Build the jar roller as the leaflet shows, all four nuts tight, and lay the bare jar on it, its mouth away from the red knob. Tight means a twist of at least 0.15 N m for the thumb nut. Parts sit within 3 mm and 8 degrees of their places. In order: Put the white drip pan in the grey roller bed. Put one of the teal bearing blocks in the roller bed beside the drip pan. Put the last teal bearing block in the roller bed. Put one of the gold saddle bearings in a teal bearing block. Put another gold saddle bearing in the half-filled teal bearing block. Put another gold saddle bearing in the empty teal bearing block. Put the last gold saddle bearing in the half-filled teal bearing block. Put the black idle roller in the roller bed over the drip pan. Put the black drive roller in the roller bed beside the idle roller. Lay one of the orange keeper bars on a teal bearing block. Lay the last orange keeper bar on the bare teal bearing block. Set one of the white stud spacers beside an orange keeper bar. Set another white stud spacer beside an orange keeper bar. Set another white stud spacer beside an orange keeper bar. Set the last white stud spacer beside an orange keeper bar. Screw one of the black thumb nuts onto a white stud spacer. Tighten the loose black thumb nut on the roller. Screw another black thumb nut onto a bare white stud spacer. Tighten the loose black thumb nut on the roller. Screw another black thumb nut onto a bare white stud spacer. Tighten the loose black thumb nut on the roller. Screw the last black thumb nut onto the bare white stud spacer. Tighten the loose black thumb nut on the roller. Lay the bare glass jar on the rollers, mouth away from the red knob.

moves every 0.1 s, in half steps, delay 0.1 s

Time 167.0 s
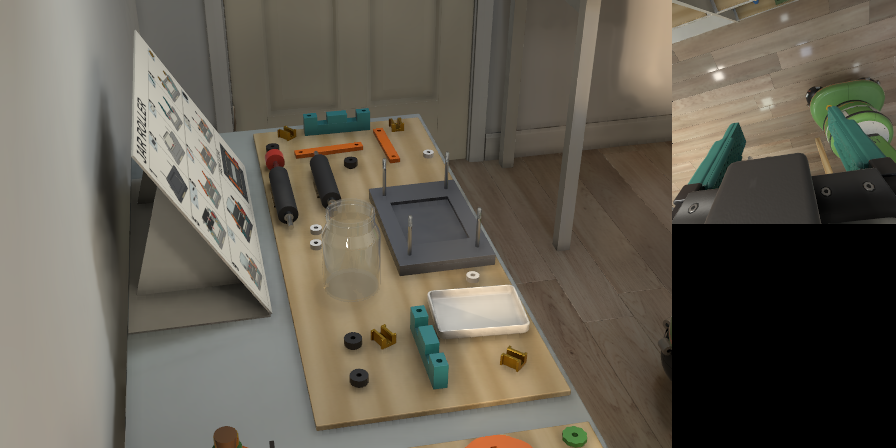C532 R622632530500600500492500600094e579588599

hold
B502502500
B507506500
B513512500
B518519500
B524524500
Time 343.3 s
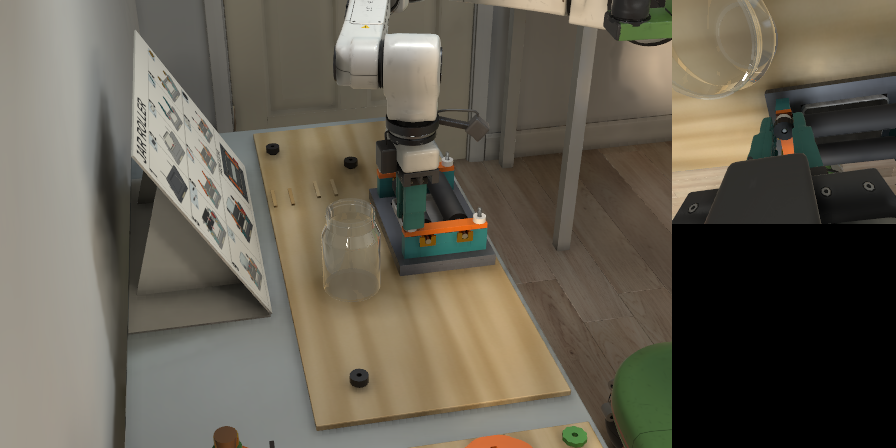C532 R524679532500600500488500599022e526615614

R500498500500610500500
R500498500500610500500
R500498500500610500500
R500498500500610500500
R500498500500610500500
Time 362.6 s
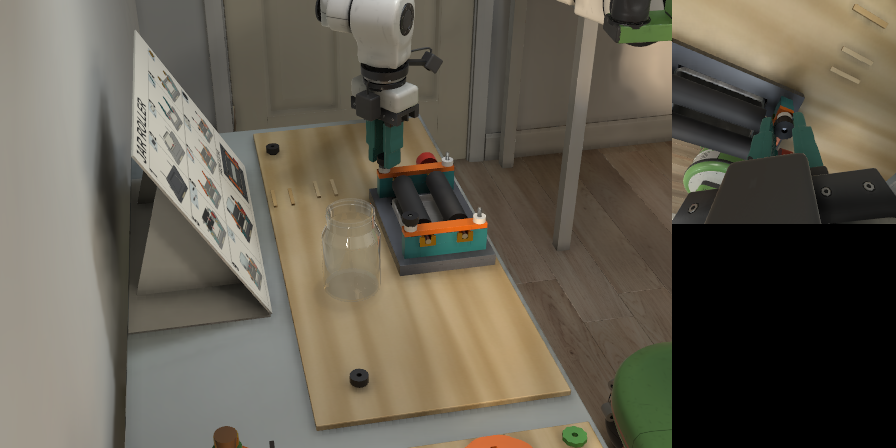C532 R517678574500600500435500576022e550616649

R500500500500612500500
R500500500500614500500
R500500500500614500500
R500500500500614500500
R500500500500616500500
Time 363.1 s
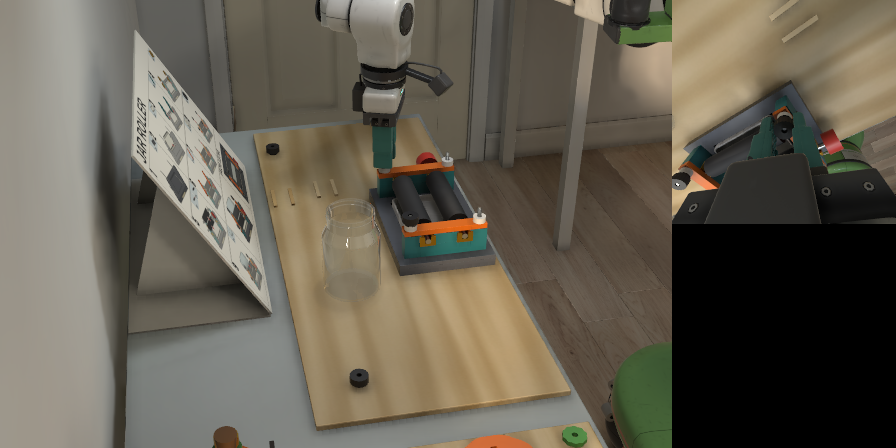C532 R517678574500600500530500595022e550616649

R500500500500616500500e500502500
R500500500500614500500
R500500500500614500500
R500500500500616500500
R500500500500616500500
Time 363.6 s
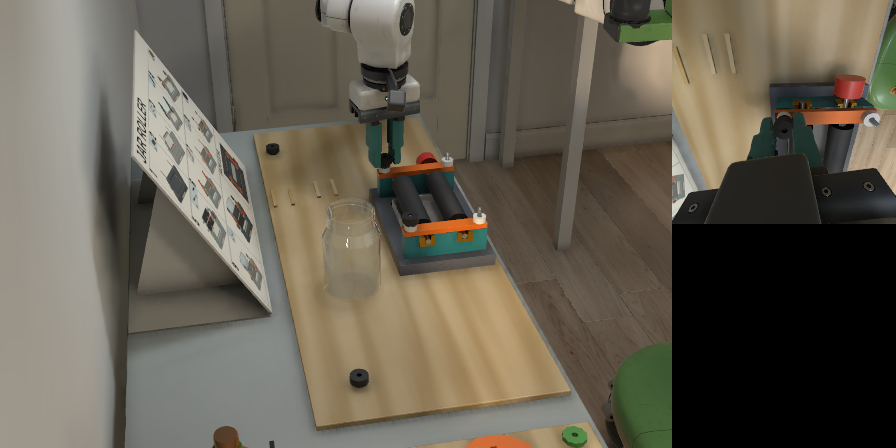C532 R517678574500600500597500523022e550615649

R500500500500614500500
R500500500500614500500e500502500
R500500500500614500500
R500500500500616500500
R500500500500616500500
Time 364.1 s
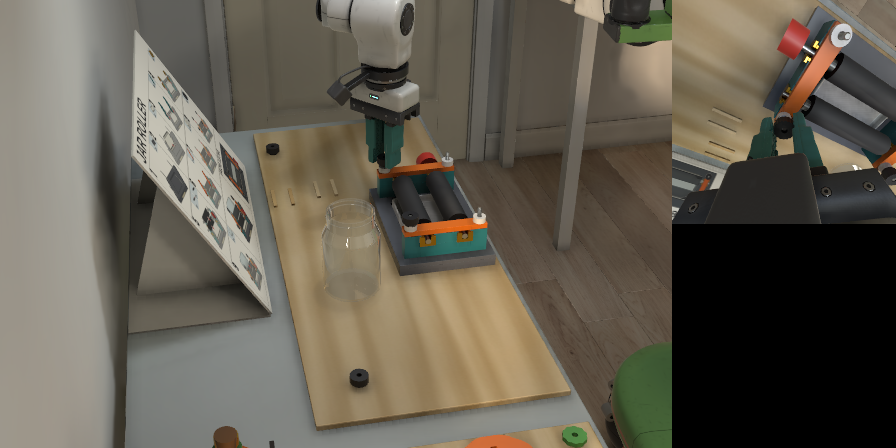C532 R517678574500600500569500428022e550615649

R500500500500614500500
R500500500500614500500e498504498
R500500500500614500500
R500500500500616500500
R500500500500616500500
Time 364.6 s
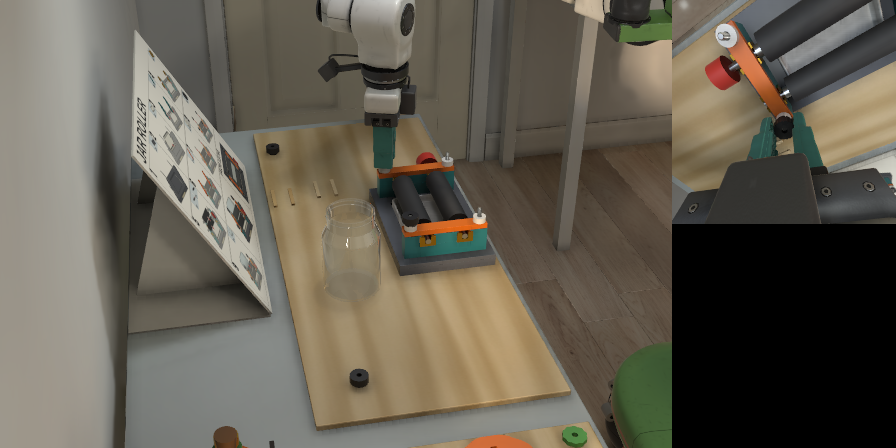C532 R517678574500600500474500404022e550614649

R500500500500614500500
R500500500500614500500
R500500500500616500500
R500500500500616500500
R500500500500614500500
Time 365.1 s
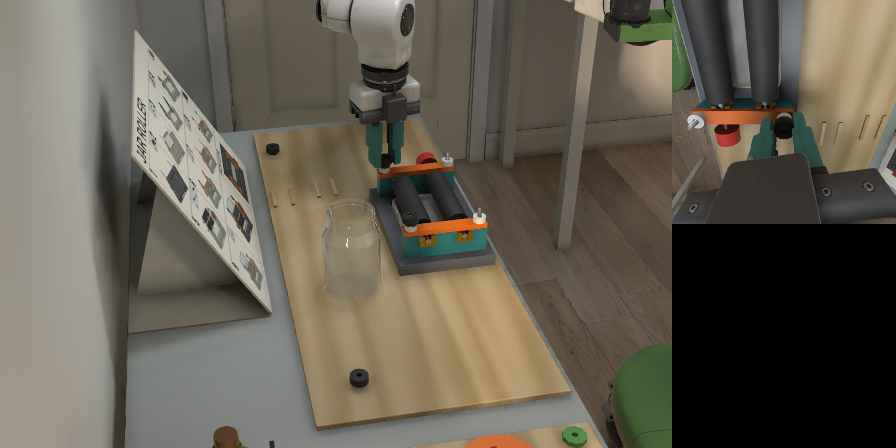C532 R517678574500600500403500474022e550612649

R500500500500590500500
R500500500500546500500
hold
hold
R500500500500500500510
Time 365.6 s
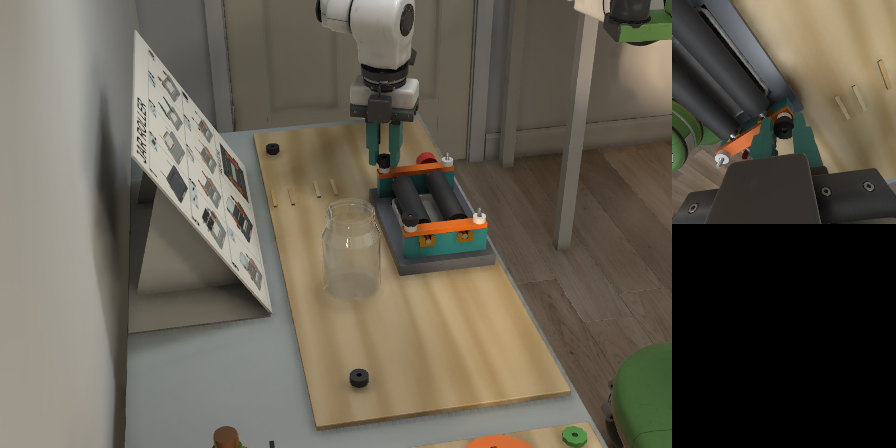C532 R517678574500600500403500525022e550611649

R500500500500500500507e500506500
Re500506500
hold
hold
hold
R502498500500492500500
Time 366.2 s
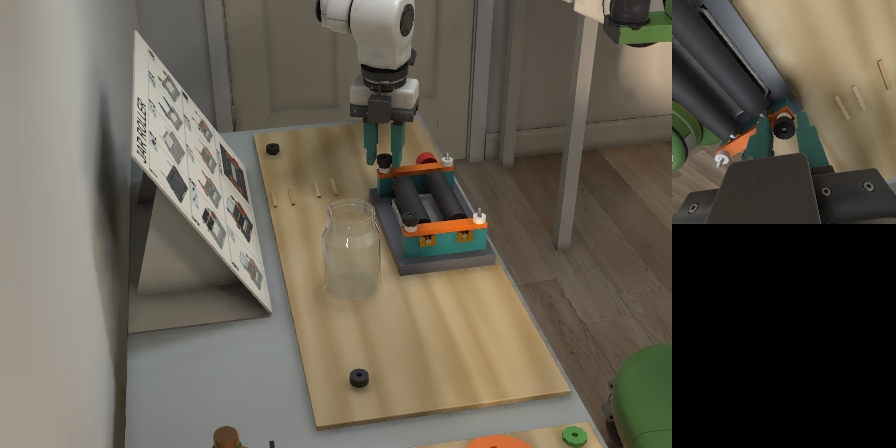C532 R517678574500600500403500525029e550612649

R502498500500454500500
R500500500500412500500
R500500500500390500500
R500500500500386500500
R500498500500386500500
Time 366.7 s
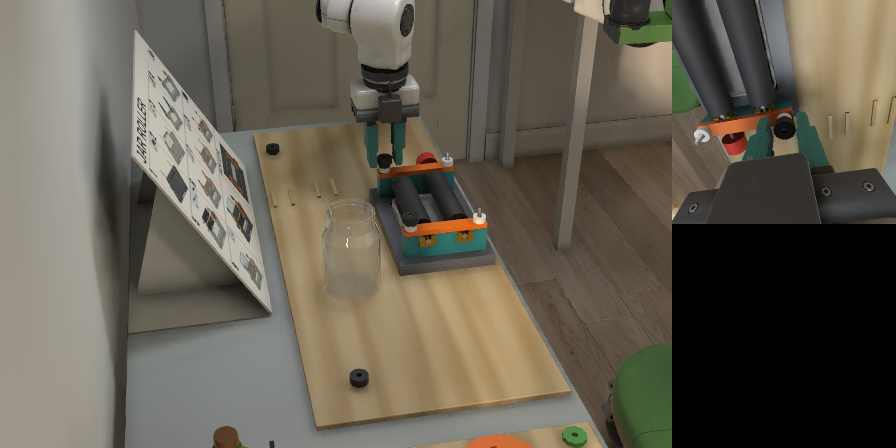C532 R517678574500600500404500473029e550612649

R500500500500386500500
R500500500500386500500
R500500500500386500500
R500498500500386500500e501510504
R500498500500384500500
